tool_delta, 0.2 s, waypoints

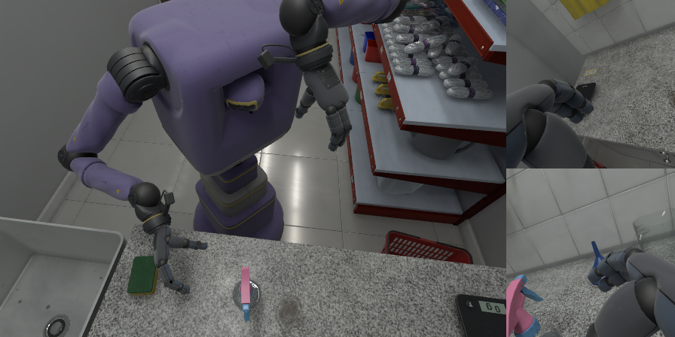R -146 624 185, 83 48 -29, -31 -4 -95, 83, tips 17 -11 104, 26 92 107, 7 92 107. L 122 379 381, 0 100 0, -61 0 79, 83, tips 17 11 104, 26 -92 107, 7 -92 107. Camera 774, -1 80 59, 100 1 0

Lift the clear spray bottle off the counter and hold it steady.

R495488510503503502500t500500500i500500500m500500500 L500500500500500500500
